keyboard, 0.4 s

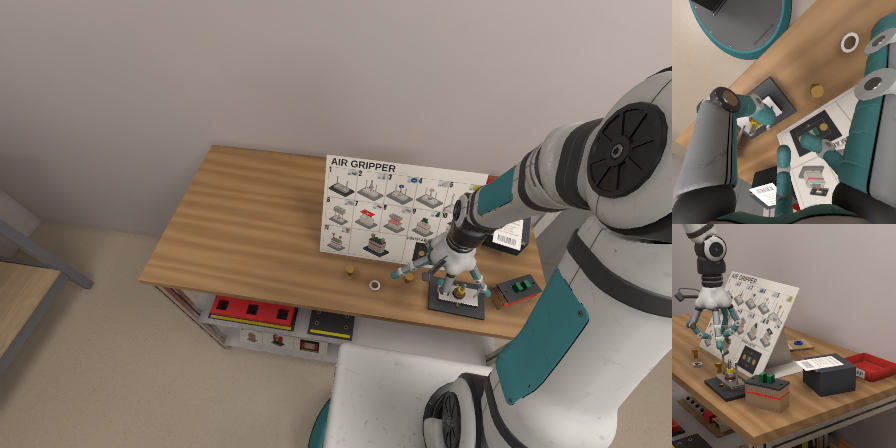R 262 730 357, -1 100 0, 21 0 98, 41, tips 0 -29 133, 113 -36 129, 17 23 133, -17 23 133, -107 -35 135. Base. Camera 867, 0 82 57, 100 0 0

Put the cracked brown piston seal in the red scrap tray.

> d62 f10 s10
